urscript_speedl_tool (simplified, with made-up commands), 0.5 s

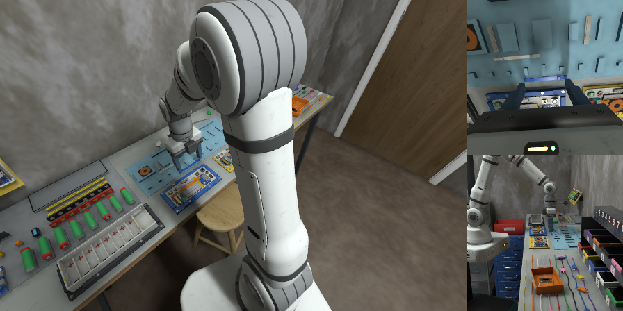R -157 525 461, 0 100 0, 70 0 71, 77. Camera 557, 0 73 68, 100 0 0

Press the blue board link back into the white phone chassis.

speedl(in_tool([0.001, 0.000, 0.031, 0.00, 0.00, 0.00]), a=5)
rq_move(77)
